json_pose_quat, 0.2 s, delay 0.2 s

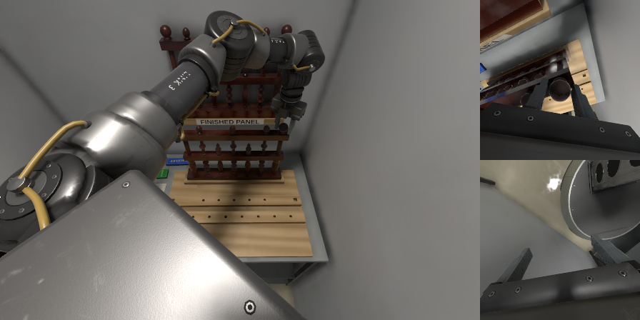R 10 -299 622, 1 2 -100, 1 100 2, 110. L 661 281 1116, 0 0 -100, 7 -100 0, 44. Base. Head 39 50. Camera 110 49 1609, 50 41 -77, 63 -78 0
{"right": {"position": [0.010, -0.299, 0.622], "rotation": [0.004, 0.005, 1.000, 0.009], "gripper": 0.110}, "left": {"position": [0.661, 0.281, 1.116], "rotation": [0.002, -0.999, -0.036, 0.000], "gripper": 0.044}, "base": [0.000, 0.000, 0.000], "head": [0.682, 0.871]}

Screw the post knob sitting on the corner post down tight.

{"right": {"position": [0.010, -0.298, 0.622]}, "left": {"position": [0.661, 0.281, 1.115], "rotation": [0.003, -0.995, -0.100, 0.000], "gripper": 0.030}, "head": [0.681, 0.871]}
